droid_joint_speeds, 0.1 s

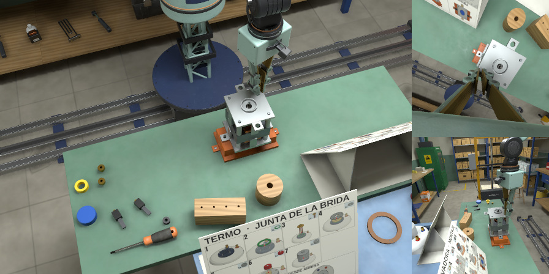R joints 0 38 109 0 33 161, 760 -2 220, 0 0 -100, 32 -95 0, 8. Torso joints 235. Base. Camera 1534 -377 1286, -52 14 -85, 30 95 -3

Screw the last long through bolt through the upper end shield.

[0.00, -0.01, 0.02, -0.01, -0.02, 0.08, 1.00, 0.000, 0.000, 0.000, 0.00]
